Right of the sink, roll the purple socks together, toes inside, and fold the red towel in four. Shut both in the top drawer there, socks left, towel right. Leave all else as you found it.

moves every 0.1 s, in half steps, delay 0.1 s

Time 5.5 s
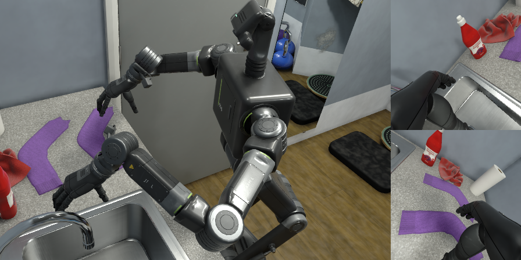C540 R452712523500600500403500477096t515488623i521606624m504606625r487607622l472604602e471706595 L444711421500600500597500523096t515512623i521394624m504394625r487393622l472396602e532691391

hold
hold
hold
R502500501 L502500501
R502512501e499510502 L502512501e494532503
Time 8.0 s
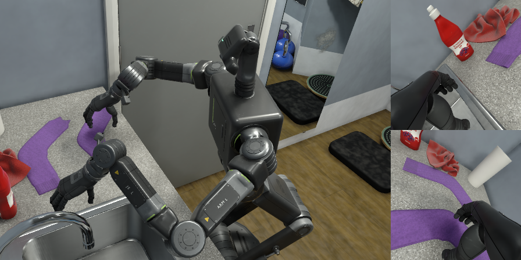C540 R433733531498600500401499488066t515506624i521586626m504587625r488587622l472593608e469715606 L431733439498600499596502529065t515494624i521414626m504413625r488413622l472407608e514722403

R412514536500516504500t500511500i500489500m500488500r500488500l500486501 L443516588500492504500t500489500i500511500m500512500r500512500l500514501
R412512536500516504500t500503500i500498500m500499500r500495500l500493500 L443516588499492506500t500497500i500502500m500501500r500505500l500507500
R416514534500516504500t501518497i500491499m500495499r500496500l500495500 L444514586497492505500t501482497i500509499m500505499r500504500l500505500
R417512532500516504500t500501500i500497500m500497500 L446512582498492504500t500499500i500503500m500503500
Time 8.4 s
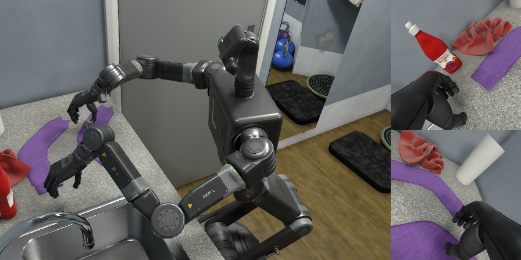C540 R415736538496600500400496500045t515517624i521577626m504577625r488576622l473579609e470716608 L419736457496600498594504534045t515483624i521423626m504423625r488424622l473421609e501723418

R422512531499514506500t500501500m500499500 L449514577500492504500t500498500m500502500
R433510527500512504500m500499500 L456512565500492504500t499505501m500501500
R447508519500510504500 L466508554
R470500509 L482504529499496502500m500501500
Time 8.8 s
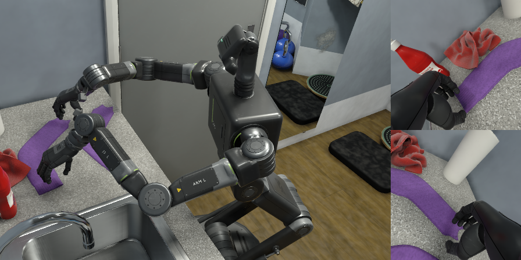C540 R399739545494600501401494509038t515521624i521573626m504575625r488574622l472576609e469716606 L409739472494600497592506539037t515479624i521427626m504426625r488426622l472424609e492721434

hold
hold
L504496497
hold
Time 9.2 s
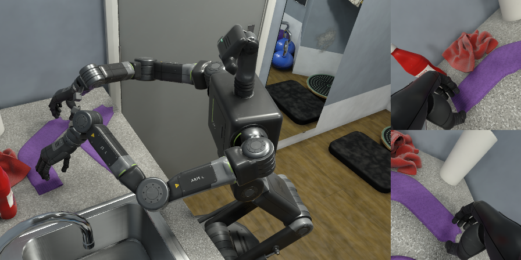C540 R396739546493600501401493511038t515520624i521573626m504574625r488574622l472576609e468716605 L407740474494600497591507540037t515479624i521427626m504427625r488426622l472424609e491720438

hold
hold
R505496496 L505496498
hold
L504496497
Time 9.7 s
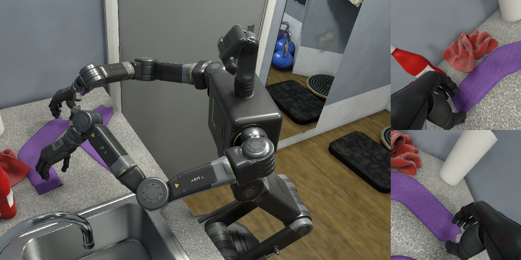C540 R396740546493600501401493511038t515520624i521573626m504574625r488574622l472576609e468716605 L407740475494600497591507540037t515479624i521427626m504427625r488426622l472424609e491720438

hold
hold
hold
R503504499 L503504499
R503514499 L503516499
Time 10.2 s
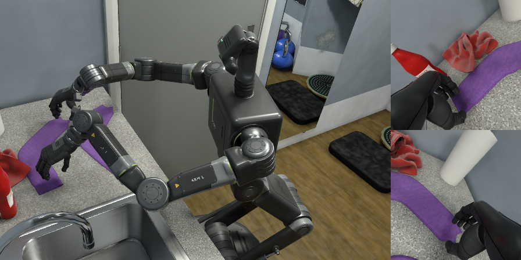C540 R396739545493600501401493511038t515520624i521573626m504574625r488574622l472576609e468716605 L407739474494600497591507540037t515479624i521427626m504427625r488426622l472424609e491720438

R503526499 L504528497
R501532498 L502534496
R501534498 L502532496
R503532499 L501530498
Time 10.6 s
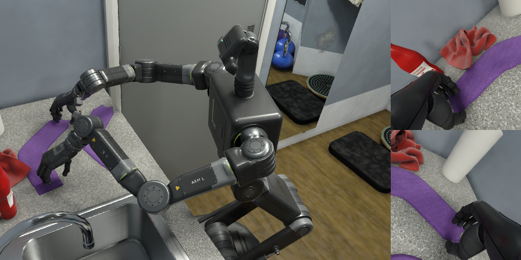C540 R396745545493600501401493511038t515520624i521573626m504574625r488574622l472576609e469718605 L407745474494600497591507540037t515479624i521427626m504427625r488426622l472424609e492723438

R503522499 L503524499
R503512499 L503514499
R503510499 L503510499
hold
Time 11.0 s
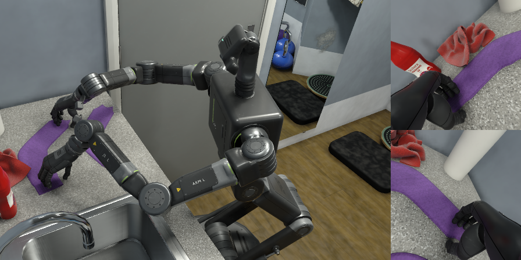C540 R397748545493600500401493511037t515521624i521573626m504574625r488574622l472576609e470721605 L407749474493600497591507540036t515478624i521427626m504427625r488426622l472424609e492725438

R500508500t500503501i500494500m500496501r500495500l500496500 L501508498t500497500i500506500m500505500r500505500l500504500
hold
Ri500494500m500495500r500495500l500496500 Li500506500m500505500r500505500l500504500
R500506500t500505500i500494500m500494500r500495500l500495500 L499506497t500497500i500506499m500505500r500505500l500505500
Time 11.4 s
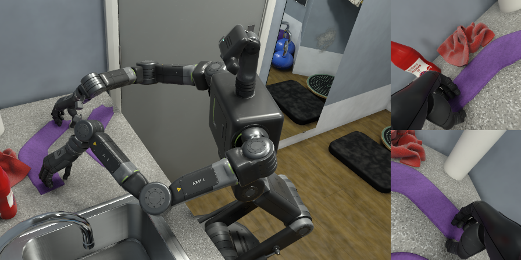C540 R397748545493600500401493510032t515522625i521568626m504570626r488570622l472573609e470721605 L408749475494600497591507540031t515477624i521432626m504431625r488430622l472427609e492725438

Rt500506500i500494500m500494500r500495500l500495500 Lt500497500i500506499m500505500r500505500l500505500
Ri500494500m500494500r500495500l500495500 Lt500496500i500505500m500505500r500505500l500505500
R498506499t500507500i500494500m500494500r500495500l500494500 Li500504500m500505500r500505500l500506500
Rt500508499i500494499m500494499r500495500l500494500 L500504496t501495500i500504500m500505500r500505500l500506500
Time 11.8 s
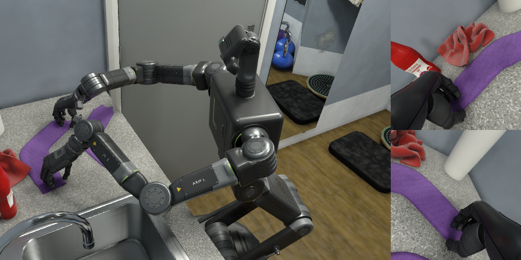C540 R397748545493600500401493510023t515525625i521561626m504563626r488564622l472567609e470721605 L407748475494600497591507540025t514477624i521438625m504437625r488436622l472433609e492725438

R500504500t500508499i500493499m500494499r500495500l500494500 Lt501494500i500505500m500505500r500505500l500506500
Rt500508499i500494500m500494500r500494500l500494500 Lt501494500m500505500r500505500l500506500
R500504500r500494500l500494500 L501506498t500493500i500504500m500505500r500505500l500506500
Rt500505500i500495500m500495500r500494500l501494500 Lt500493500i500505500m500505500r500505500l501506500
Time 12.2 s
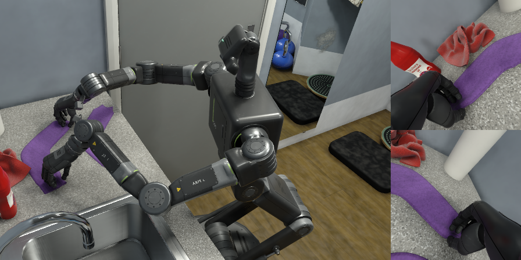C540 R397748545493600500401493510009t515531625i521554626m504556625r488557622l472559609e470721605 L407748474494600497591507540016t515474625i521443625m504443625r488442622l472441609e492725438

Rt500506500i500494499m500494500r500494500l501494500 L501504498t500492500i500505500m500505500r500505500l501506500
R501506498t500506500r500494500l500494500 Lt500492500i500505500m500505500r500506500l500506500
Rt500507500i500496499m500495500r500494500l500494500 Lt500492499i500505499m500505500r500506500l500506500
Rt500508499m500496499 Lt500491499i500505499m500506500r500505500
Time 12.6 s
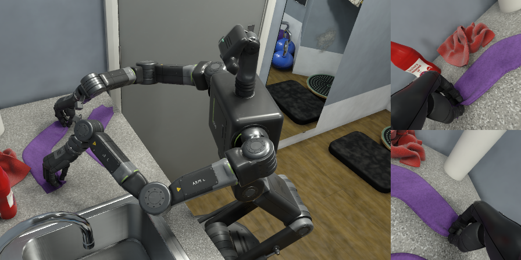C540 R396748545493600500401493511000t515535625i521548625m504550626r487550622l472552610e470721605 L407748474494600497591507540004t515467625i521449626m504449626r487449622l472448610e492725438

Rt500509499 Lt500492499
R500506500t500510499 L501506498t500492499
Rt500510499 Lt501487496i499506498m500504498
Rt501513496i499496499m500496499 Lt503470487i498515493m501508495
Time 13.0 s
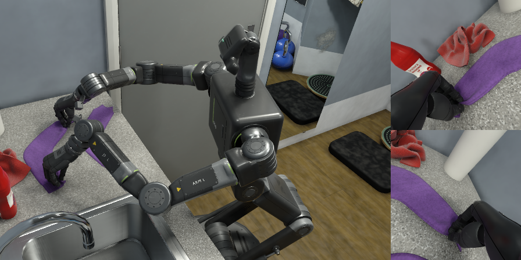C540 R396748545493600500401493510000t515538626i521548625m504549626r488547622l472548610e470721605 L407748474493600497591507540000t515466626i521450626m504452626r487453622l472452610e492725438

Rt503530486i498487494m501491495 Lt506456476i497523488m501513492
Rt506547474i497477487m502486492 Lt507452472i497526486m502514492
R502504501t507551470i497476486m502485491
Ri496478487 Lt507453472
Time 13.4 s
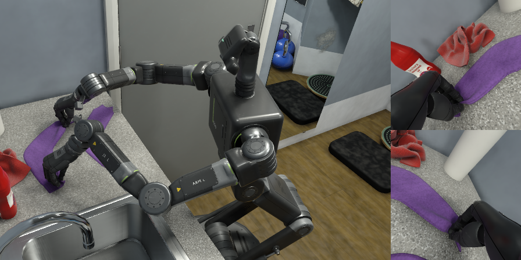C540 R396748545493600500401493510000t514541625i521546624m503549626r488547622l472548610e470721605 L407749474493600497591507540000t515464625i521450626m504452626r488453622l472452610e492725438

Rt508547471 Lt507452471i496527485
hold
Rt508545472
L504504497m503514492
R502496501 L504496497
R502486501 L504486500
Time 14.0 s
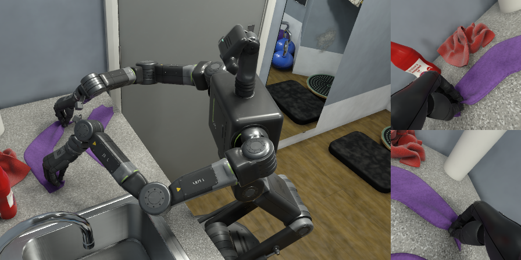C540 R396748545492600501401492511000t514545625i522548625m503551627r488547622l472548610e470721605 L407748474493600497591507540000t515464625i522450626m503452626r488453622l472452610e492725438

R505468507500496500500 L511468508
R511450513501490503500t508538475 L521448520500500504500
R515430522502486505500 L533430532499500506500
R518418526501482507500 L540418540497500505500e488466509
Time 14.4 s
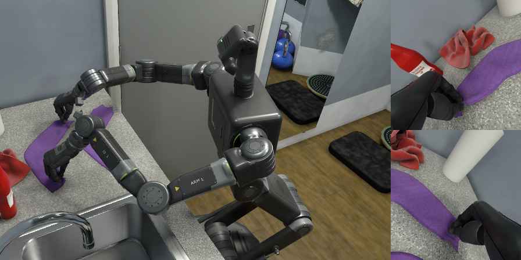C540 R397743547492600501401492508000t513551623i522547625m503549626r488547622l472548610e470719607 L409743476493600497591508540000t515464625i522450626m503452626r487453622l472452610e492724438

R516412529499480506500 L540412544497500505500e484440505
R516410529499480506500t502492502i499503501m501502500r500504500l500504500 L539408546497498505500e482416499
R516412529501480507500 L540412544497498505500e483402498
R517414527501482507500m501501499 L541416543497498505500e487400502
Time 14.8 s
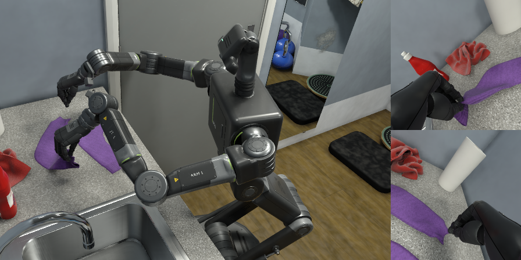C540 R400727553488599499401488495000t513550623i522548625m503549626r488547622l472549610e473712614 L416726485488599495590513541000t515464625i522450626m503452626r488453622l472452610e489713439

R514426524499484506500 L536428535497496505500e493408508
R513442518498488504500t502501499i500497499m500499499 L528442529e499424506
R508466511t502501498 L516466516e500454509
R504486502500498500500t501499499i500498499m499499499 L507488504502500501500e500484504
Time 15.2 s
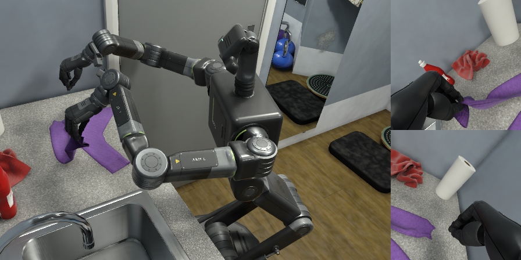C540 R402712558483599497403483483000t513548623i522551626m504551626r488551622l472552610e475707618 L423712493485599492589517542000t515464625i522450626m503452626r488453622l472452610e487694440

Rt501496500i500501500m499500500
R502502496t501497500i500501500 L502502496
Rt501498500
Ri501501500
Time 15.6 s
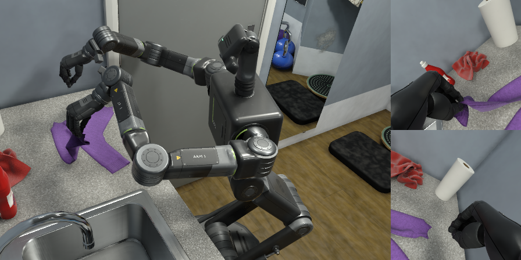C540 R402710558484599497403483482000t513547621i522550625m503550625r488551622l472552610e475706619 L423711493485599493589517543000t515464625i522450626m503452626r488453622l472452610e487692440

Ri501501501m500502501
Rt500498501
Rt500498500
hold
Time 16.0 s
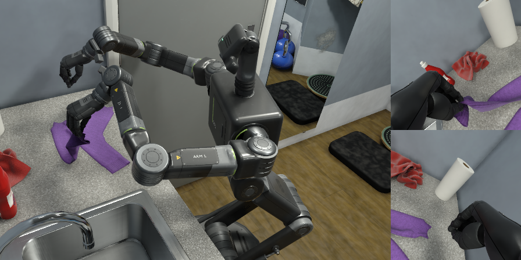C540 R402710558483599497403483483000t513547621i523551626m503550626r488551622l472552610e475706619 L423710494484599493589517542000t515464625i522450626m503452626r488453622l472452610e487692440

hold
hold
R500520484501494498500t500498501i500501500m499501500r500501500l500501500
R498544470502488496500t500489502i501507502m499508501r499508500l499507500
R496570457504484493500t500477502i501519502m498518501r500515501l499515501
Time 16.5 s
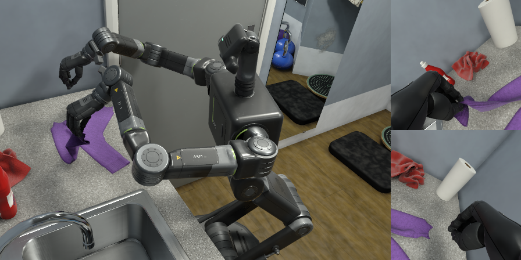C540 R402713557484599497403484480000t513545621i523551626m502552626r488551622l472553610e475706619 L424710494484599493589517542000t515464625i522450626m503452626r488453622l472452610e487692440

R494580449502482492500t500473502i500523501m499523500r500518500l500519500
R494588444502480492500t501480501i500518500m501517499r501518499l500515500
R493586446502480492500t501490500i498510497m502509499r500510499l501509499
R495574454501482494500t501497500r500506500l501507499
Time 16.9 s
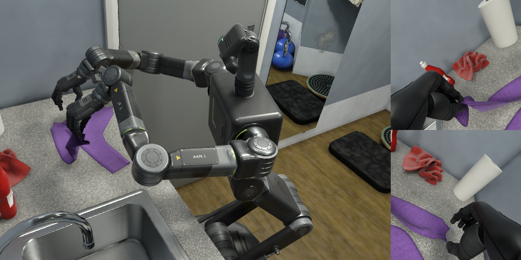C540 R400730547491600497406490467041t513518624i524574628m502575626r488572622l472573610e473713614 L423710494485599493589517542000t515464625i522450626m503452626r488453622l472452610e487692440

R498558462503486495500r500502500e493518480
R501534478m501500499
R500508491500498500500t501501500
Rt501501500i499499499m501499499
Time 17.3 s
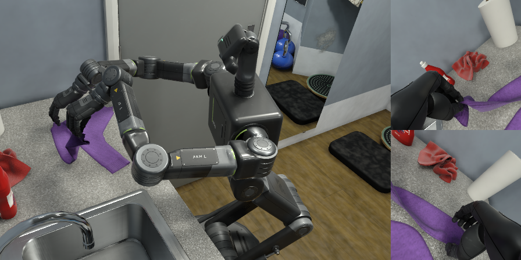C540 R399741540494600498409494460045t514517624i522576626m503576626r488576622l473578609e472717610 L423710494484599493589517542000t515464625i522450626m503452626r488453622l472452610e487692440

Rt501501501
R503496499
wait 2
R504496497
R504494497
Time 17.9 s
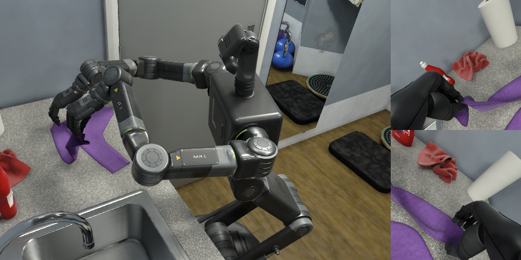C540 R399741540494600498409494460043t515518625i521575625m504576625r488576622l473578609e472717610 L423710494484599493589517542000t515464625i522450626m503452626r488453622l472452610e487692440

hold
hold
hold
R501500498
R500510500
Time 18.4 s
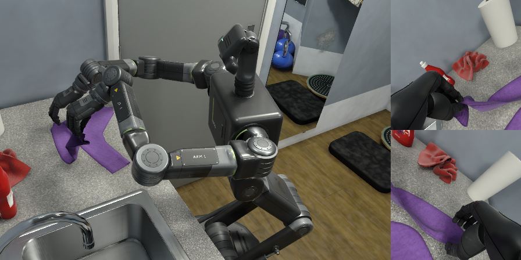C540 R400740540494600497409494460043t515518625i521575625m504576625r488576622l473578609e472717610 L423710494484599493589517542000t515464625i522450626m503452626r488453622l472452610e487692440

R498522504
R499530506
R498534508
R497532505
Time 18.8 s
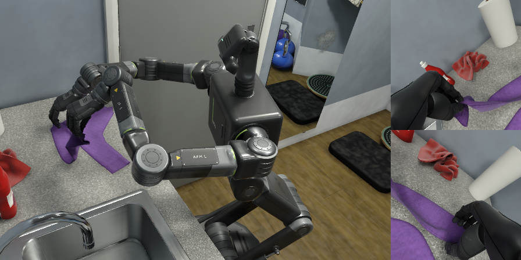C540 R399745541494600498409494459043t515518625i521575625m504576625r488576622l473578609e473719610 L423710494484599493589517542000t515464625i522450626m503452626r488453622l472452610e487692440

R498528504
R500516500
R502516501t500501500
R502512501
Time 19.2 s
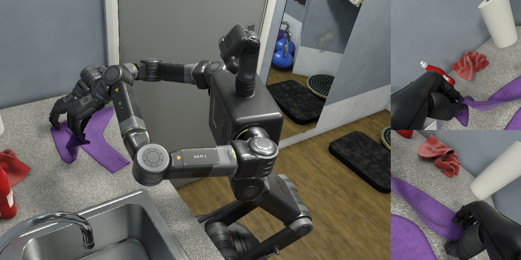C540 R398748542494600497409493460043t515518624i521575625m504576625r488576622l473578609e473721611 L424710494484599493589517542000t515464625i522450626m503452626r488453622l472452610e487692440

R500510500t500503500i500498500m500498500r500497500l500497500
R501508498t499505500i500496500m500496500r500495500l500494500
R503506499t499505500i500496500m500496500r500495500
Ri500496500m500496500r500495500l500495500
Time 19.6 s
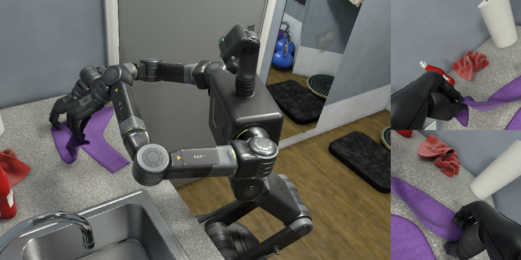C540 R398748542495600497409494460040t516518624i521572625m504573625r488572622l473574609e473721611 L424710494484599493589517542000t515464625i522450626m503452626r488453622l472452610e487692440

R503504499t499506500i500496500m500496500r500495500l500495500
Ri500496500m500496500r500495500l500495500
Rt499506499i500496500m500496500r500495500l500495500
Rt500507499i500496500m500496500r500495500l500495500
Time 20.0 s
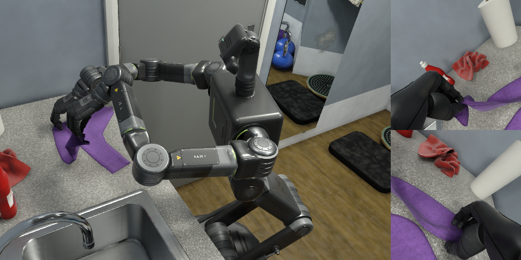C540 R398748542495600497409494460033t515520625i521568625m504568625r488566622l472568609e473721611 L423710494484599493589517542000t515464625i522450626m503452626r488453622l472452610e487692440

Ri500496500m500496500r500495500l500495500
Rt500505500i500496500m500496500r500495500l500495500
Rt500505500i500496500m500496500r500495500l500495500
Rt500505500i500496500m500496500r500495500l500495500
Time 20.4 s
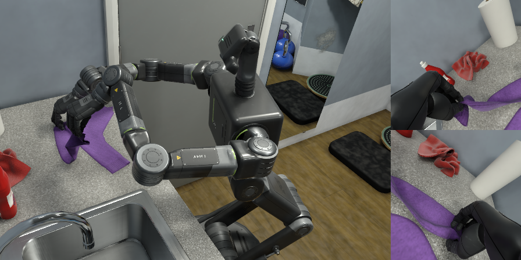C540 R398748542494600497409494459025t515524624i521563625m504563625r488560622l472562609e473721611 L424710494484599493589517542000t515464625i522450626m503452626r488453622l472452610e487692440

Rt500506500i500496500m500496500r500495500l500495500
Rt500506500i500495500m500495500r500495500l500495500
Rt500507500i500495500m500495500r500495500l500495500
Rt500507500i500495500m500495500r500495500l500495500
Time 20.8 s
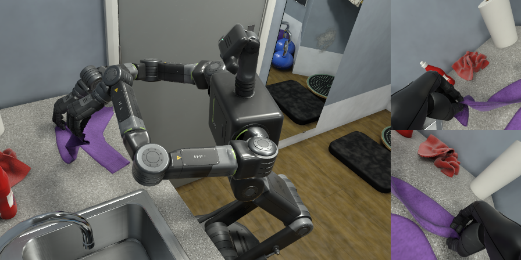C540 R398748542494600497409494459016t515527625i521558625m504558625r488554622l472555609e473721611 L424710494484599493589517542000t515464625i522450626m503452626r488453622l472452610e487692440

Rt500508499i500495500m500495500r500495500l501495500
R501506498t500508499i500495500m500495500r500495500l501496500
Rt500508499i500494499m500495500
R503504499t500507500i500494499m500495500
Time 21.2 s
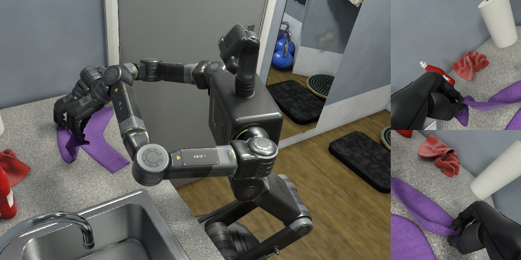C540 R398749542494600497409494459005t515533625i521552626m504552626r487548622l473550609e473721611 L424710494484599493589517542000t515464625i522450626m503452626r488453622l472452610e487692440

R503504499t500507500m500495500
Rt500508500
Rt500513496i499493498m500496498
Rt503531487i497483493m501491495
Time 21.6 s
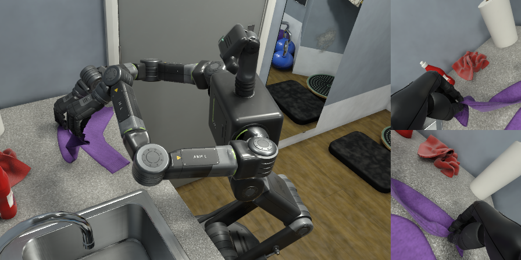C540 R398748542494600497409493459000t515535626i522551626m504549626r488547622l473549609e473721611 L424710494484599493589517542000t515464625i522450626m503452626r488453622l472452610e487692440

Rt506546474i496475487m502486492
Rt507550470i495474485m502485491
Ri495475486m502486492
Rt508548471
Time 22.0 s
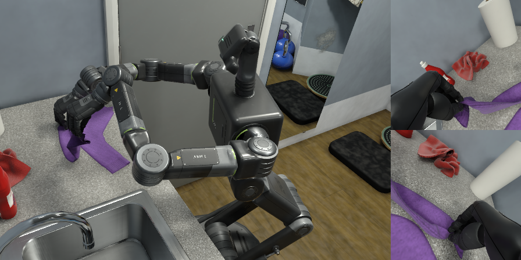C540 R398748542494600497409493459000t514537625i522549625m503548626r488547622l473549609e473721611 L423710494484599493589517542000t515464625i522450626m503452626r488453622l472452610e487692440

hold
hold
hold
hold
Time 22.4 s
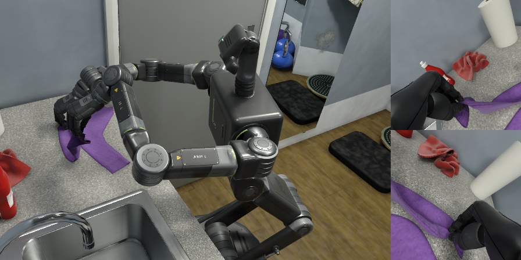C540 R398749542494600497409493459000t514537625i522549625m503548626r488547622l473549609e473721611 L424710494484599493589517542000t515464625i522450626m503452626r488453622l472452610e487692440

R503502499
R503498499
R503490499
R502480501
R504466505499504502500
R507454508498508504500
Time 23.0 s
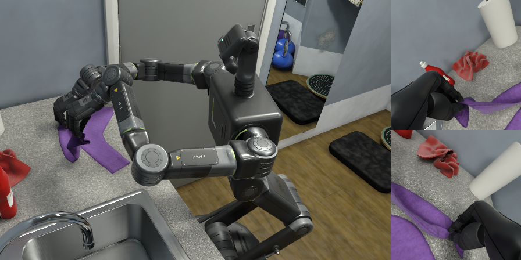C540 R398746543494600498409494460000t514537625i522549625m503548626r488547622l473549609e473720611 L423710494485599493589517542000t515464625i522450626m503452626r488453622l472452610e487692440

R510442515499510506500
R512430520499512506500
R513418526499514506500
R514412528499516506500
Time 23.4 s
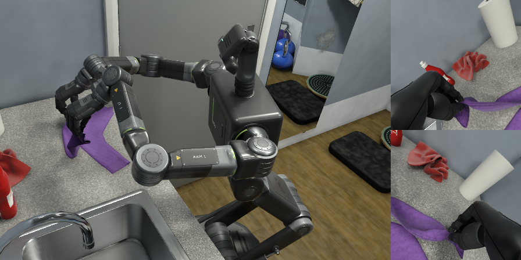C540 R400734546490599497406490467000t514537625i522549625m503548626r488547622l473549609e474717613 L423710494484599493589517542000t515464625i522450626m503452626r488453622l472452610e487692440

R515408531498516508500
R516414529499514506500
R513426526497510505500 L506500497500498500500
R512440520498508504500 L507502495500496500500e501490498
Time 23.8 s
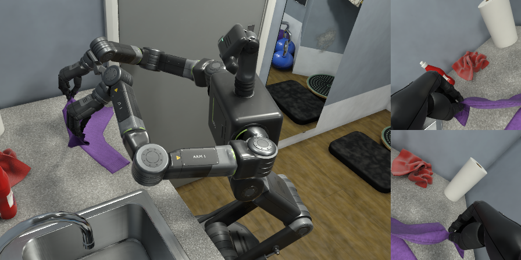C540 R402717552485599497404485477000t514537625i522549625m503548626r488547622l473549609e474710616 L423710494484599493589517542000t515464625i522450626m503452626r488453622l472452610e487692440

R508464511
R505484503502502501500 L504498497
hold
hold
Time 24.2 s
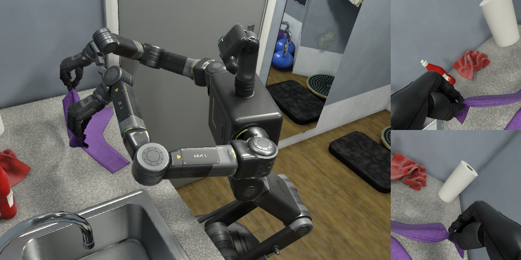C540 R403711555483599497403483480000t514537625i522549625m503548626r488547622l473549609e474707617 L424711493485599493588517544000t515464625i522450626m503452626r488453622l472452610e487691439

hold
hold
hold
L504498497
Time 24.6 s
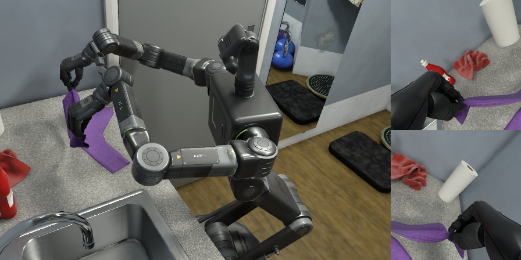C540 R403711555483599497403483480000t514537625i522549625m503548626r488547622l473549609e474707617 L424711493485599493588517544000t515464625i522450626m503452626r488453622l472452610e487691439

L505498496
hold
hold
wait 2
R504510502500504500500 L506510501500498500500e500494500
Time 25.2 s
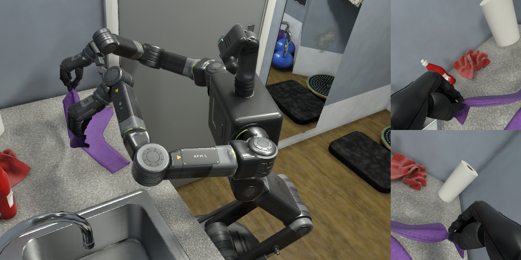C540 R403711555483599497403483480000t514537625i522549625m503548626r488547622l473549609e474707617 L424711493485599493588517544000t515464625i522450626m503452626r488453622l472452610e487691439

R508526507500506500500e510506515 L510526503e502490496
R510540510500508500500 L513538505500498500500e503488495
R512540511500508500500 L516542504501496498500e503492495
R510540510501508498500 L516540504e502492496
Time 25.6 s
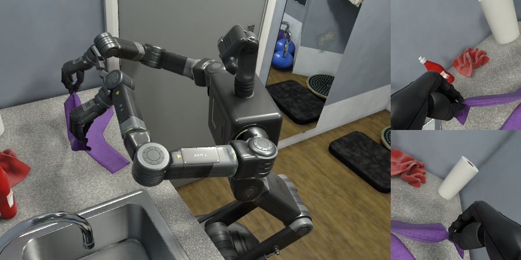C540 R404716556483599498403483483000t514537625i522549625m503548626r488547622l473549609e476708619 L426716494485599492588517545000t515464625i522450626m503452626r488453622l472452610e488689438

R511534508501508498500 L514534503501496498500e502492496
R518530510501508498500 L519528503e501496498
R527526510499510497500 L527526505501496498500e500502500
R535528515499512497500 L539530508501494498500e501496498
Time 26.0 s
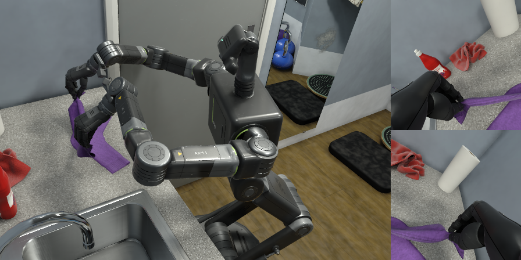C540 R406724558484599499402484489000t514537625i522549625m503548626r488547622l473549609e478711622 L428724495486599493587516547000t515464625i522450626m503452626r488453622l472452610e488688437

R543532517501514498500 L546534511501494498500e500490504
R549540520501516498500 L552538512501494498500e501486503
R550540520501516498500 L552540512502494496500e500486509
R550544520499514497500 L552544512502494496500e500484509
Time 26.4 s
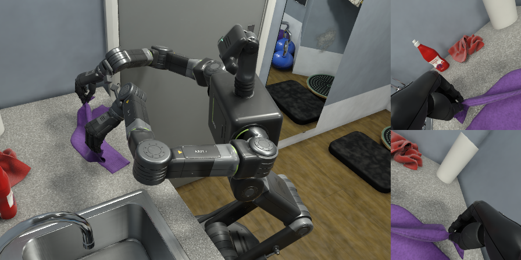C540 R414731562485599500401485498000t514538625i522549625m503549626r488547622l473549609e483713627 L437731497487599493585515551000t515464625i522450626m503452626r488453622l472452610e488686437

R550540518499512497500 L551542514501496498500e497494514
R550542518499510497500 L551542514501496498500e494508515
R546540516501510498500 L548540512501496498500e495504513
R540536515501508498500 L541534509501496498500e497490519
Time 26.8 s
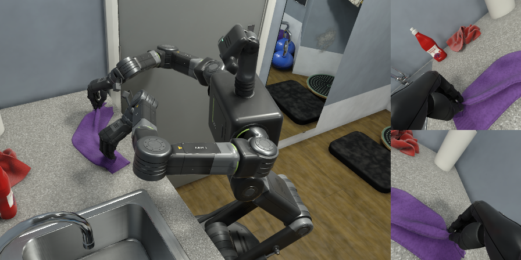C540 R424740566487599501401487507000t514538625i522549625m503549626r488547622l473549609e490715632 L447740500489599493583513554000t515464625i522450626m503452626r488453622l472452610e488685439

R531526510501506498500t508546473r500501500 L533526506t507453473l500499500e497494519
R518512505t506533483i498485492m501495495r499507501l498506501 L519512503t504466483i497516492m501505495r499494501l499495500e498500508
R507500499t503506496i499507500m501511499r499516501l498513501 L509502500t501494496i499494499m501487500r499486501l498485501
R503492499t502485500i500520501m500520500r499523500l499524500 L501494498t500515500i500480501m500477499r499477500l498476501
